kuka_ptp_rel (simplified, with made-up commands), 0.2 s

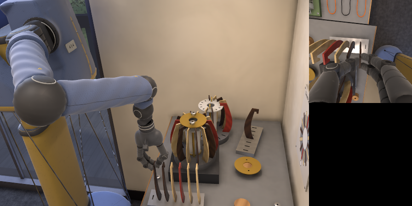R joints 100 61 -123 131 -67 -14 -23, 536 -348 206, 5 1 -100, -100 3 -5, 0, tips 0 -12 176, 15 9 177, -15 9 178. Torso joints 889. Base. Camera 779 -1311 1071, -19 84 -51, 98 16 -10

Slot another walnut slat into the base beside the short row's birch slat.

PTP_REL {A1 1.94, A2 0.17, A3 -0.20, A4 0.79, A5 -0.85, A6 1.33, A7 0.73}
SET_torso({t1 0.9})
